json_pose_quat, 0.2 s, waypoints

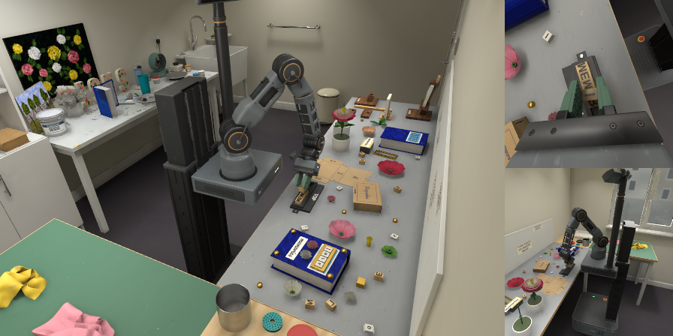R 306 88 877, -5 -66 -75, -97 21 -12, 25. Base. Camera 653 -1017 1677, -39 76 -53, 90 43 -5
{"arm": {"position": [0.306, 0.088, 0.877], "rotation": [0.236, 0.571, -0.740, 0.264], "gripper": 0.025}, "base": [0.000, 0.000, 0.000]}

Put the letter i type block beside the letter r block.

{"arm": {"position": [0.310, 0.118, 0.877], "rotation": [0.209, 0.625, -0.695, 0.287], "gripper": 0.019}}
